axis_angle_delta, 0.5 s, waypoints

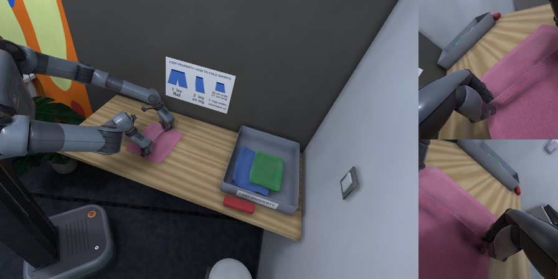R 520 39 20, 0 0 -100, 69 -72 0, 2, tips 16 35 124, 24 51 125, 6 55 125, -13 48 121. L 687 184 19, 1 1 -100, -63 78 0, 1, tips 16 -34 124, 24 -51 124, 6 -52 125, -13 -48 121. Base. Camera 343 -808 954, 41 60 -69, 88 -45 14

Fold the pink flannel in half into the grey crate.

right position: 0.0 0.0 2.6; rotation: 0.16 0.98 -0.07 0.2; gripper: 0.0; thumb: 0.7 4.2 -2.2; index: -0.2 -2.5 -1.3; middle: 0.0 -1.3 -0.7; ring: 0.0 0.0 0.0
left position: 0.0 0.1 2.7; rotation: 0.18 0.98 0.02 0.3; gripper: 0.0; thumb: 0.6 -4.0 -2.1; index: -0.2 2.0 -1.0; middle: 0.0 1.5 -0.7; ring: 0.0 0.0 0.0
base: 0.0 0.0 0.0
